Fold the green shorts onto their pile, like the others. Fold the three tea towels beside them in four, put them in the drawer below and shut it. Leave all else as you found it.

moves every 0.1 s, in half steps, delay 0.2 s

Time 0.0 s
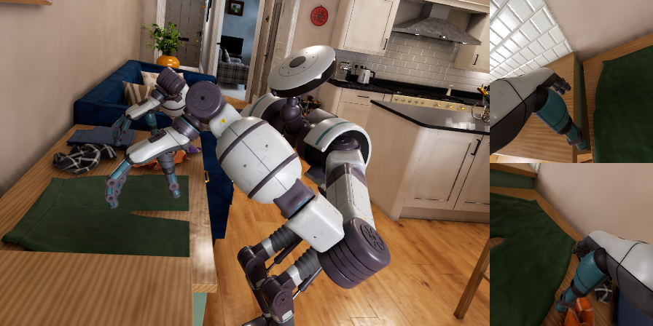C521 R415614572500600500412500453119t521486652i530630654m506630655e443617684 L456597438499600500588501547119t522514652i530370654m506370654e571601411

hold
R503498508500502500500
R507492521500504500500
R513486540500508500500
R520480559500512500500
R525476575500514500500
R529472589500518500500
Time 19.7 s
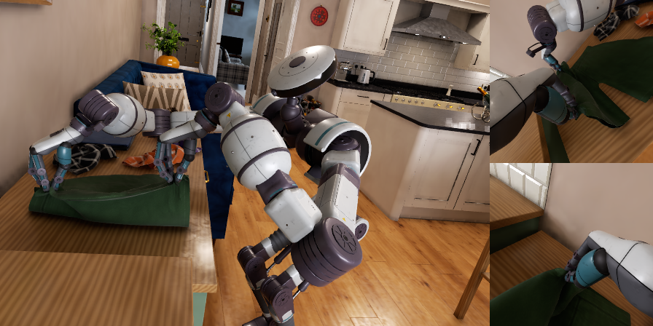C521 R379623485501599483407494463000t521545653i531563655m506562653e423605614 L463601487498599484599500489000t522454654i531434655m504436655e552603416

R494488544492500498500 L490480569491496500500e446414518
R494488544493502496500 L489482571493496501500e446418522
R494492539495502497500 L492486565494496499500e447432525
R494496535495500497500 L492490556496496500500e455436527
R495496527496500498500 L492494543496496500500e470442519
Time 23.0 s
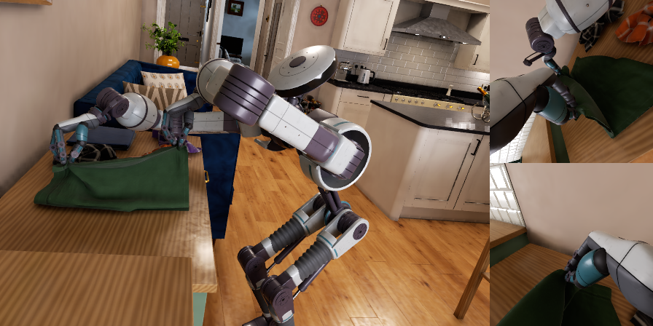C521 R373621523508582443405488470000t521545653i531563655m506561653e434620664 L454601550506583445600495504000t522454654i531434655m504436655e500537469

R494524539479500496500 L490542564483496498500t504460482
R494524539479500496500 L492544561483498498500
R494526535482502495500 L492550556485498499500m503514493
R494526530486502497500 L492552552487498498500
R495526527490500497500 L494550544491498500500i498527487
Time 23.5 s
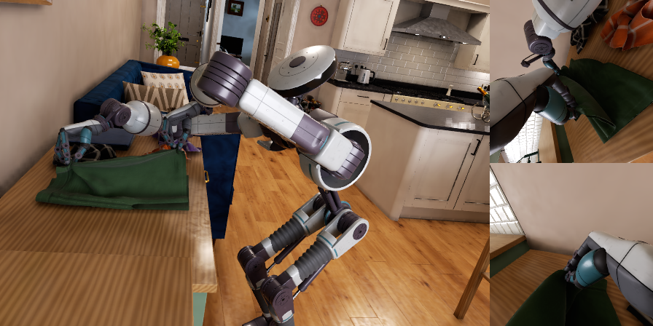C521 R372627533510571430405487473000t521545653i531563655m506561653e442625677 L451612566510573433600494508000t522454654i531434655m503437655e488536496

R497524523490500497500 L495546536493498501500e471536553
R498518517492500498500 L498536526494500499500t504460481i498527487e474544534
R499514511494500499500 L498526517496500500500e479542519
R498508504 L498514508e488526510
Le496508503
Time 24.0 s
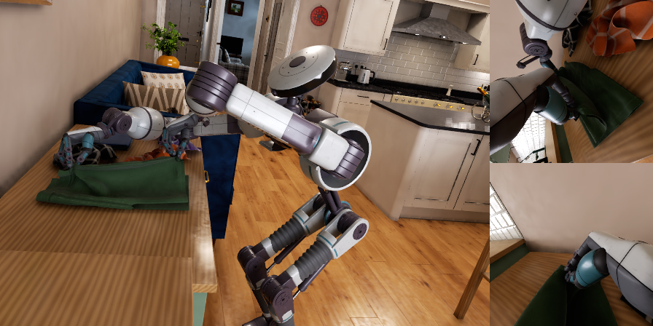C521 R371632538512564424404486474000t521545653i531563655m506561653e446627683 L450622575511568428599494510000t522454654i530434655m503438655e481545508

hold
hold
hold
hold
Re498492504
Re494474508
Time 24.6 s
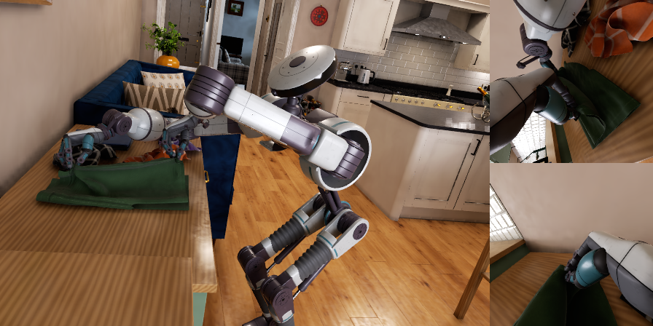C521 R371633538511564424404486474000t521545653i531563655m506561653e447628683 L450623575511568428599494510000t522454654i530434655m503438655e480546509

Re492460512
Re492454512
Re492454512
Re493456510
Re492456507
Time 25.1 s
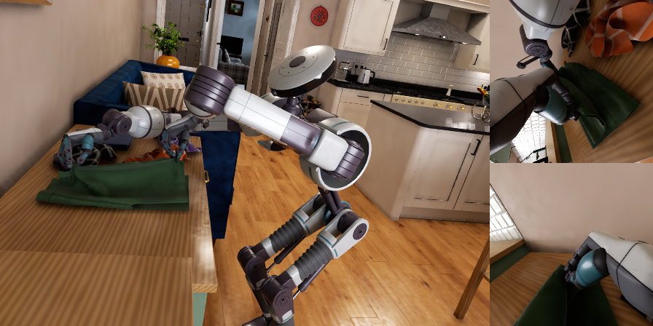C521 R371633538511564424404486474000t521545653i531563655m506561653e445618686 L450623575511568428599494510000t522454654i530434655m503438655e480546509

Re494458508
Re495462506
Re494460504
Re496462504
Re495464502
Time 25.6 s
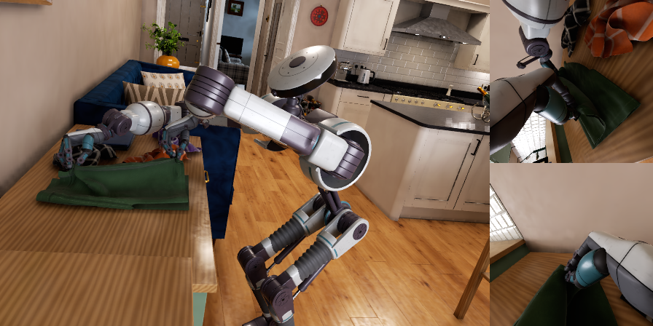C521 R371633538511564424404486474000t521545653i531563655m506561653e443608688 L450623575511568428599494510000t522454654i530434655m503438655e480546509

Re494464499
Re496464503
Re496464500
hold
hold
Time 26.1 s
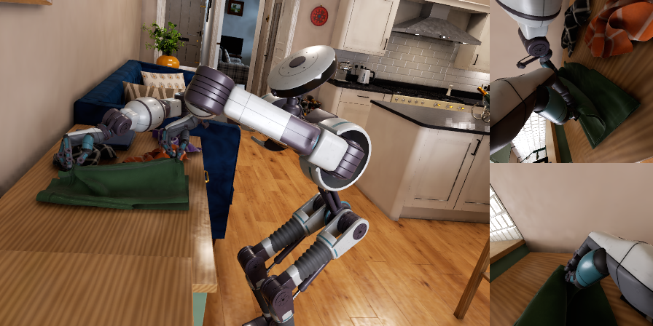C521 R371633538511564424404486474000t521545653i531563655m506561653e442598688 L450623575511568428599494510000t522454654i530434655m503438655e480546509

hold
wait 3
R501494498 L503492495
R502488492 L502482487
R503478486 L504470479
R504474479e492488489 L504460470
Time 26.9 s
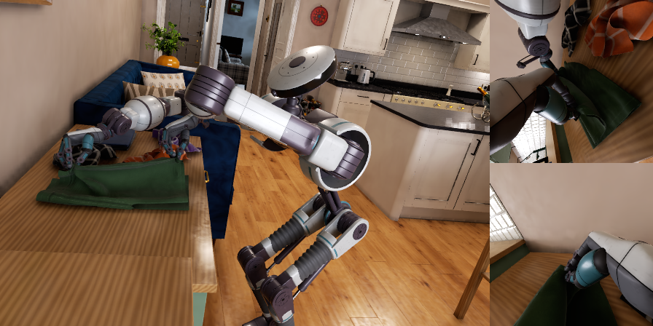C521 R371632538511564424404486474000t521545653i531563655m506561653e442597688 L450621574511568428599494510000t522454654i530434655m503438655e481545507

R505468473 L506452461499500497500
R506466470 L506450456
R507470468503500499500 L508452453
R505470467 L507454450e530470450
R505470462504500500500 L508456448503500499500e540456446
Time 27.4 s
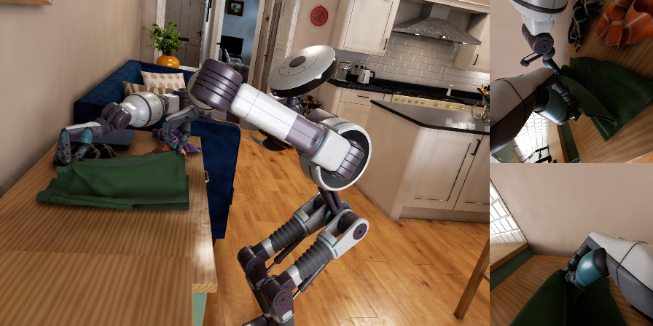C521 R372625531512565425404487474000t521545653i531563655m506561653e439595684 L452610564511568428599493509000t522454654i530434655m503438655e486539496

R505472462506500501500 L507456445509500500500e555442440
R507474459510500503500 L509458442513502500500e560452425
R508474457514500503500 L511458438516502499500e558478408
R507476454517500502500 L511462434519502498500e556500403
R505480454514500503500 L510470431519502498500e557510401
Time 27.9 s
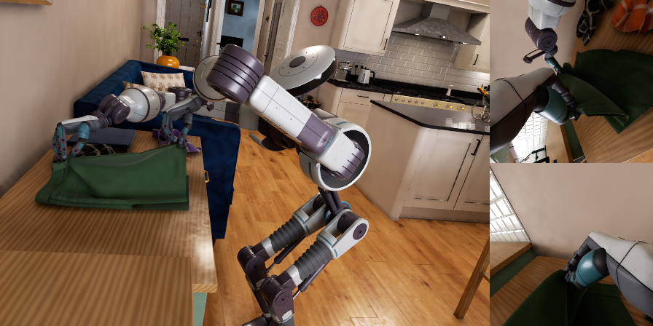C521 R374617521511570430405488473000t521545653i531563655m506561653e434591674 L454598550510574434599493507000t522454654i530434655m503438655e499529478

R507488454513500502500 L509480433516502499500e554516411
R507492454510500503500 L510490436511502501500e551518421
R506498456 L510496436e547516434
R506500456 L510500436e546512440
R507500459 L508500439e544510448
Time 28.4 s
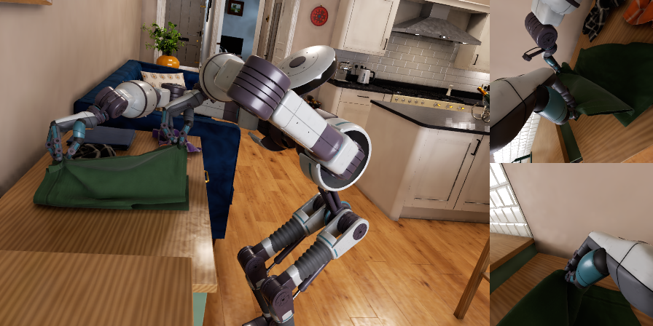C521 R375615509510577437405489472000t521545653i531563655m506561653e428587662 L457594532509582443600492504000t522454654i530434655m503438655e513532456

R506500465 L507500445e540508455
R504500475500502500500 L507498459
R502498483 L505498473
R503500490 L502500487
L500500496
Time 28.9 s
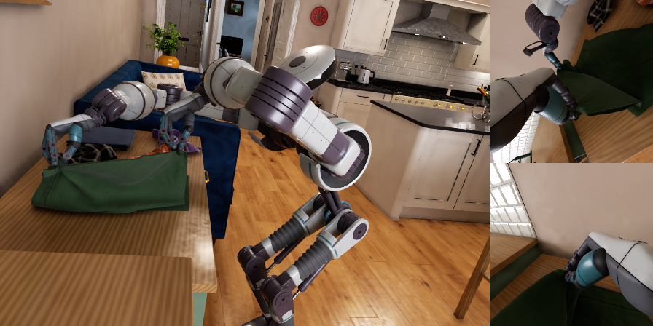C521 R377615501509577437405489472000t521545653i531563655m506561653e426588654 L459594520509582443600492504000t522454654i530434655m503438655e522535446

hold
hold
hold
hold
hold
hold
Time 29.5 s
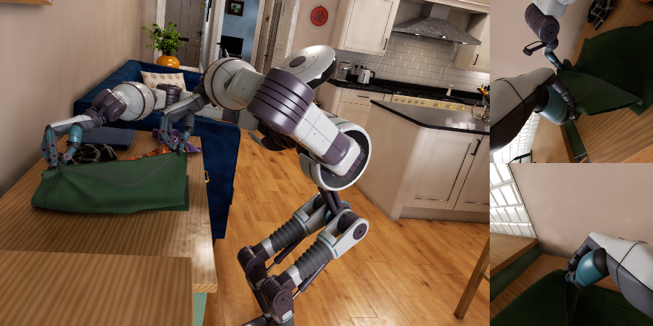C521 R377615500509577437405489472000t521545653i531563655m506561653e426588654 L459594519509581443600492504000t522454654i530434655m503438655e523535445

hold
R499500497 L503496486
R501500494 L507492472
R502500487500498500500 L511490456503500499500
R502498487 L513492453
R502500492 L510498462
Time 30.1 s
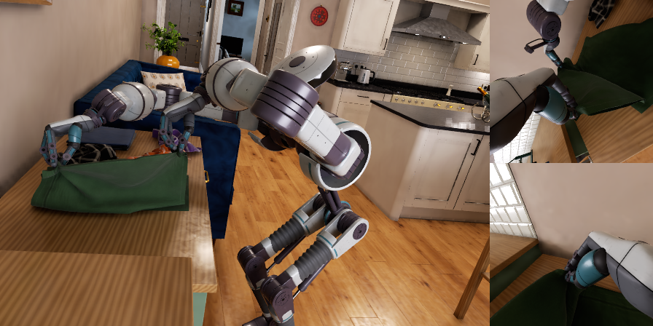C521 R377615499510577437405489472000t521545653i531563655m506561653e426588653 L460593513509582443600492504000t522454654i530434655m503438655e527536441

R500504500 L506506483
R498516513498500499500 L500528509e493504501
R495526522e505506521 L495548529
R495528529 L492554543498500499500
R494524530498500499500 L492546547497500501500
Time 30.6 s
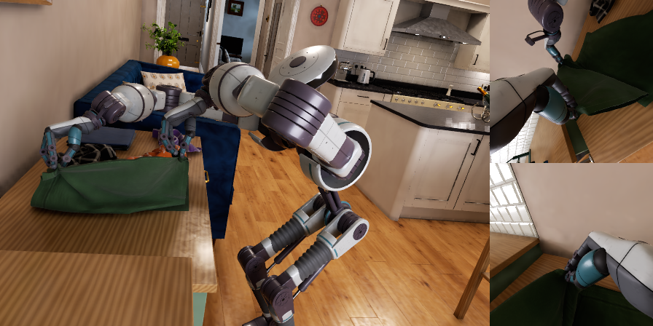C521 R377618501510576436405489472000t521545653i531563655m506561653e426589654 L461599513509582444600491504000t522454654i530434655m503438655e529539439

R495520531496500500500 L494532553493498501500
R495514533492500498500 L494522557491498500500
R495508538492500498500 L491516563491498500500e437488567
R495510538492500498500 L490514564491498500500e442482571
R495510536492500498500 L490514564491498500500
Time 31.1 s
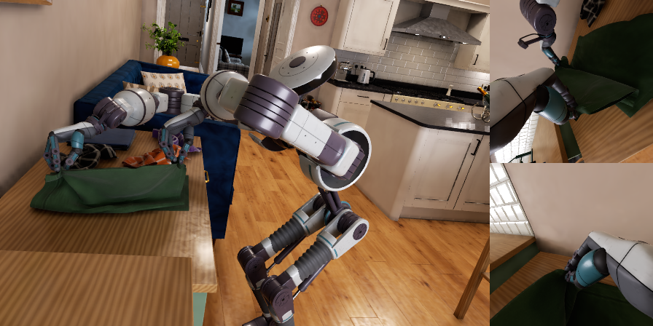C521 R375622508511573433405488472000t521545653i531563655m506561653e429592663 L459606525510579439600492506000t522454654i530434655m503438655e513539452

R495510533492500498500 L491516563491498500500
R495512533492500498500 L492520561491500500500
R495514531494500499500 L493524559493500501500e453498571
R495514529494500499500 L491528558493500501500e466472581
R495514527494500499500 L492530556493498501500e470468586
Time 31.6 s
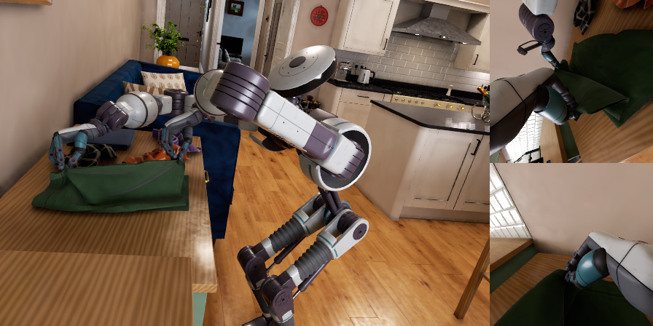C521 R374625517511569428405488473000t521545653i531563655m506561653e433596672 L456611541511574433599493508000t522454654i530434655m503438655e499537471

R497516528494500499500 L493532555494498499500e468488578
R495518527496500500500 L494536553494500499500e462514566
R495522524496500500500 L491538549496500500500e453552553
R495524522 L492540547496500500500e452566545
R495524522498500499500 L494542544e458568539
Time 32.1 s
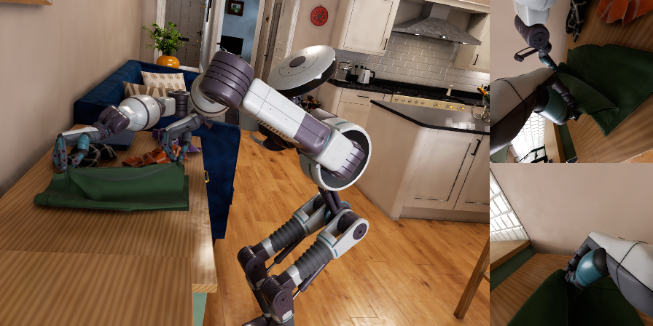C521 R373629524512565425404487474000t521545653i531563655m506561653e436598678 L454619555511569429599493509000t522454654i530434655m503438655e489538491

R496524525 L494542544e462570530
R497524523 L496540538e470558528
R496522516 L495536531
R498518513 L498530521
R498512508 L499522515
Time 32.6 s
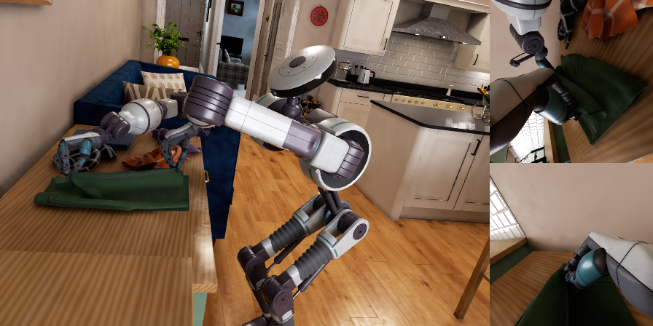C521 R372636530512564424404487474000t521545653i531563655m506561653e438600682 L452630566512568428599493509000t522454654i530434655m503438655e480553500

R500506504
L501502503
hold
L500500500
hold
